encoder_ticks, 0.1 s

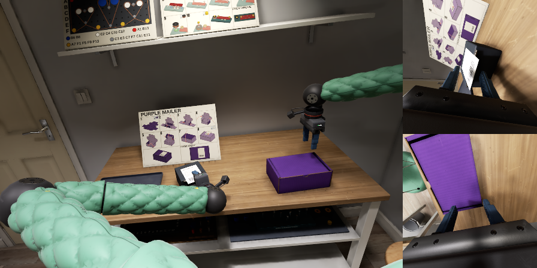R joints 113 29 -120 93 109 -71 -42, 837 -95 160, 0 0 -100, 99 14 0, 60. L joints 92 65 -121 130 -4 -87 23, 721 392 82, 88 40 -26, -23 -11 -97, 46. Torso joints 640. Base. Camera -25 245 675, 88 12 -45, 8 -99 -11
3330,2374,687,3108,3291,1236,1573,60,3099,2789,675,3528,2001,1057,2304,46,640,0,0,2048

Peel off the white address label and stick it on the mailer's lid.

3330,2375,687,3108,3291,1235,1573,20,3099,2789,675,3528,2002,1058,2304,6,640,0,0,2048
